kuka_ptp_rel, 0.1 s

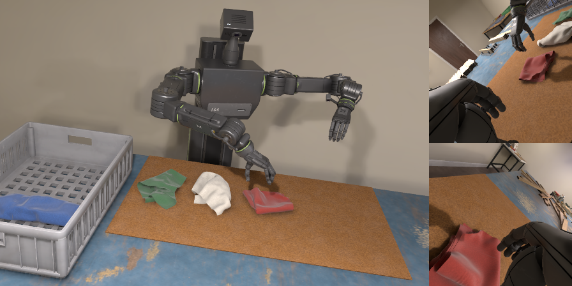R joints 91 26 -94 72 116 -52 -38, 600 -16 100, 2 7 -100, 25 96 8, 56, tips 13 5 104, 18 73 105, 3 73 105, -11 74 102, -22 72 92. L joints 94 92 -80 119 105 -56 -12, 448 323 187, 13 -11 -99, -78 61 -17, 40, tips 13 -13 104, 18 -66 105, 3 -65 105, -11 -66 102, -23 -68 92. Torso joints 619. Base. Camera 1806 -530 807, -87 25 -41, 23 97 10

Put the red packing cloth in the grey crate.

R: PTP_REL {A1 -0.84, A2 -0.55, A3 0.23, A4 -1.26, A5 0.12, A6 -0.95, A7 -2.17}
R: GRIP(55.5)
